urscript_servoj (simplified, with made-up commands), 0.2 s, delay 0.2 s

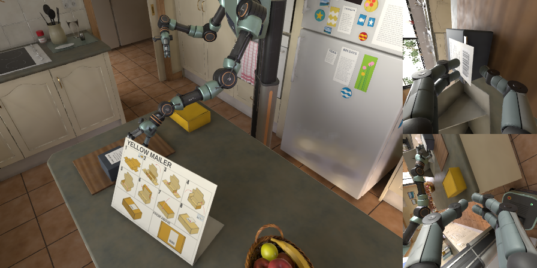R joints 18 21 94 75 -102 109, 499 -168 202, 0 79 -62, 0 -62 -79, 6, tips 0 -12 146, 12 11 147, -12 11 147. L joints 28 26 51 -4 -27 32, 699 575 91, 73 43 -53, -46 -27 -85, 33, tips 0 26 146, 12 -25 147, -12 -25 147. Torso joints 878. Base. Camera 477 1587 942, -7 -78 -63, -99 13 -4
right: servoj([0.3203, 0.3601, 1.6489, 1.3073, -1.7836, 1.9018])
right: rq_move(244)
right: set_thumb([0.000, -0.012, 0.146])
right: set_index([0.012, 0.011, 0.147])
right: set_middle([-0.012, 0.011, 0.147])
left: servoj([0.4884, 0.4523, 0.8898, -0.0690, -0.4798, 0.5547])
left: rq_move(187)
left: set_thumb([0.000, 0.026, 0.146])
left: set_index([0.012, -0.025, 0.147])
left: set_middle([-0.012, -0.025, 0.147])
set_torso([0.878])
set_base([0.000, 0.000, 0.0000])

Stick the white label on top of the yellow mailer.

right: rq_move(255)
right: set_thumb([0.000, -0.004, 0.144])
right: set_index([0.012, 0.004, 0.146])
right: set_middle([-0.012, 0.005, 0.147])
left: servoj([0.5179, 0.4496, 0.8446, -0.0665, -0.4617, 0.5408])
left: set_thumb([0.000, 0.026, 0.145])
left: set_index([0.012, -0.026, 0.146])
left: set_middle([-0.012, -0.025, 0.146])
set_base([0.000, 0.000, -0.0002])
